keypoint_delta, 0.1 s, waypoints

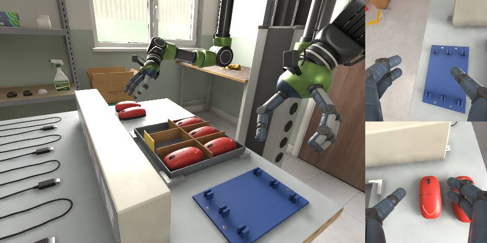R -192 230 767, -53 74 -40, -55 6 84, 67, tips 0 -43 145, 12 42 147, -12 41 146. L 192 160 303, -34 76 -56, -57 30 76, 79, tips 0 49 146, 12 -48 146, -12 -48 147. Camera 333, 2 41 91, 100 -4 0

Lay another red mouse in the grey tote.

R498499498506506500502505508t500501500i500501500m500500500 L500501499498501504503498497t500500500i500499500m500500500
